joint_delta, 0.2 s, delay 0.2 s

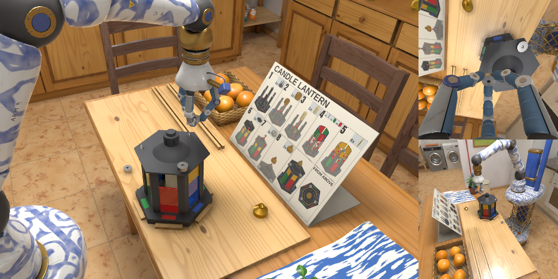R joints 13 24 6 85 -3 72 -149, 540 -74 273, 0 0 -100, -79 61 0, 19, tips 0 -16 145, 15 9 146, -16 9 146. Torso joints 499. Base. Camera -13 -537 763, 63 48 -61, 62 -78 3

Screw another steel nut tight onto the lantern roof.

R478541543503473458398485t500513494i485493492m518489490
